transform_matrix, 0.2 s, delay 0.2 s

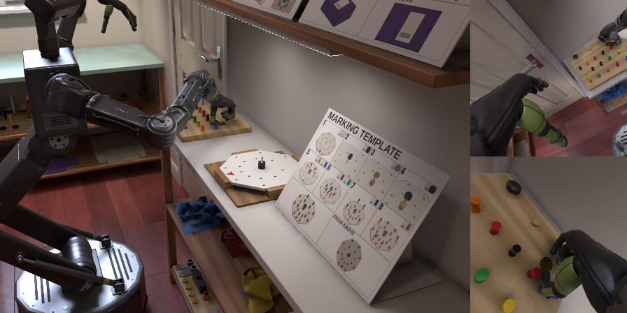R 584 -147 25, 3 0 -100, 95 31 3, 21, tips 17 22 107, 17 72 107, 6 44 74, -10 40 66, -21 39 60. L 288 176 343, 0 0 -100, -100 0 0, 96, tips 15 12 123, 21 -106 124, 4 -106 125, -13 -107 122, -28 -104 102. Base. Camera -25 -1737 685, 35 84 -42, 92 -38 0
right matrix: -0.312 0.950 0.029 0.584 0.950 0.312 0.003 -0.147 -0.007 0.029 -1.000 0.025; gripper: 0.021; thumb: 0.017 0.022 0.107; index: 0.017 0.072 0.107; middle: 0.006 0.044 0.074; ring: -0.010 0.040 0.066; little: -0.021 0.039 0.060
left matrix: 0.000 -1.000 -0.001 0.288 -1.000 0.000 0.000 0.176 0.000 0.001 -1.000 0.343; gripper: 0.096; thumb: 0.015 0.012 0.123; index: 0.021 -0.106 0.124; middle: 0.004 -0.106 0.125; ring: -0.013 -0.107 0.122; little: -0.028 -0.104 0.102
base: 0.000 0.000 0.000

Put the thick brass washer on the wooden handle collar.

right matrix: -0.312 0.950 0.029 0.584 0.950 0.312 0.002 -0.147 -0.007 0.028 -1.000 0.018; index: 0.017 0.072 0.108; little: -0.021 0.039 0.059
